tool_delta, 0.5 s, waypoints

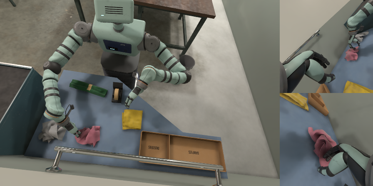R -298 860 130, 0 100 0, 65 0 -76, 27, tips 12 19 104, 18 59 105, 3 59 105. L 16 673 256, -23 90 -36, 48 43 77, 29, tips 12 -18 104, 18 -60 105, 3 -60 105. Base. Camera 875, 10 90 43, 99 -11 0

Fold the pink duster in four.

R497504493491501485495t500502500i500497500m500497500 Lt500500500i500500500m500500500 B500500500
